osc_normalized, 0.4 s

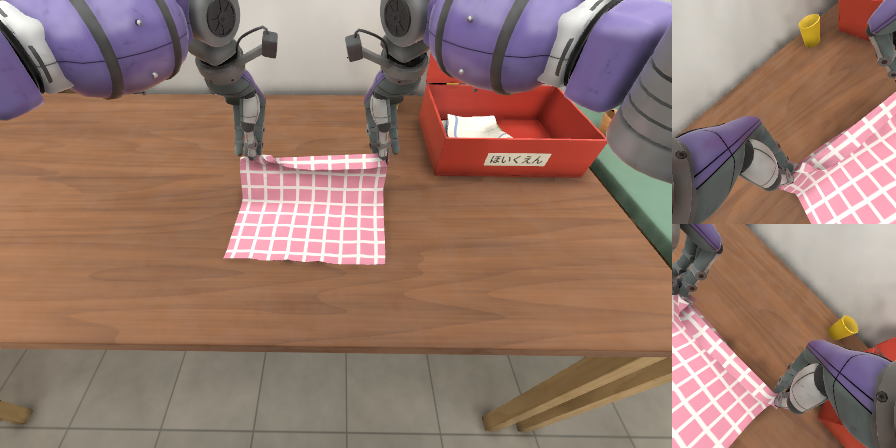R 656 -78 93, -36 -8 -93, 91 19 -37, 0, tips 14 39 125, 21 52 126, 4 50 126, -13 47 122. L 655 144 94, -37 2 -93, -93 6 37, 0, tips 14 -38 125, 20 -50 126, 3 -48 125, -12 -47 122. Base. Head 0 49. Camera 191 0 426, 66 0 -75, 0 -100 0

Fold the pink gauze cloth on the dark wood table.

[0.104, 0.003, -0.153, -0.014, 0.054, -0.001, 1.00, 0.000, 0.000, 0.000, 0.000, 0.000, 0.000, 0.000, 0.000, 0.000, 0.000, 0.000, 0.000, 0.104, -0.001, -0.153, 0.008, 0.064, 0.000, 1.00, 0.000, 0.000, 0.000, 0.000, 0.000, 0.000, 0.000, 0.000, 0.000, 0.000, 0.000, 0.000, 0.000, 0.000, 0.000, 0.000, 0.000]
